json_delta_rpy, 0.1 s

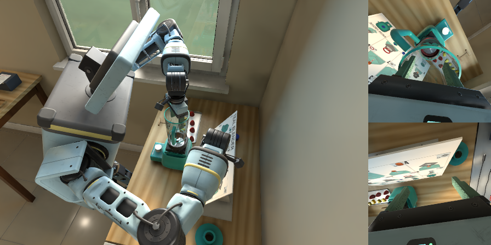R 470 -199 250, 1 1 -100, -20 -98 -1, 108. L 350 50 293, 1 1 -100, -41 91 0, 69. Base. Camera 337 -618 1005, 4 68 -74, 100 -5 1

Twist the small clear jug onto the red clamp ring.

{"left": {"position": {"x": 1.0, "y": 0.2, "z": -3.6}, "grip": 0.71}}
